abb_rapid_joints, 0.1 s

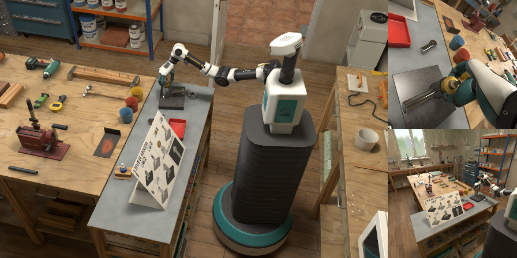R joints 53 26 64 46 -93 -44, 614 -378 135, -1 0 -100, 77 64 0, 42, tips 17 19 124, 24 75 125, 6 76 125, -10 40 60, -21 39 55. Torso joints 371. Base. Camera 431 1444 1607, 0 -70 -72, -100 -3 2
MoveAbsJ [53.3,26.0,64.2,45.9,-92.8,-44.1], vmax, fine, tool0;
g_MoveTo 41.9;
Set_thumb [16.8,18.7,124.4];
Set_index [24.0,75.4,125.2];
Set_middle [6.4,75.7,124.8];
Set_ring [-9.5,40.0,60.4];
Set_little [-20.8,39.4,54.6];
Set_torso [371.2];
Set_base [0.0,0.0,0.0];

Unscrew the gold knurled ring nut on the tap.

MoveAbsJ [62.9,24.9,47.5,47.7,-97.3,-64.2], vmax, fine, tool0;
g_MoveTo 27.2;
Set_thumb [14.8,33.7,121.4];
Set_index [23.0,67.4,124.2];
Set_middle [6.4,67.7,123.8];
Set_ring [-9.6,40.1,58.2];
Set_little [-20.6,39.4,53.2];
Set_base [0.0,-0.1,0.0];
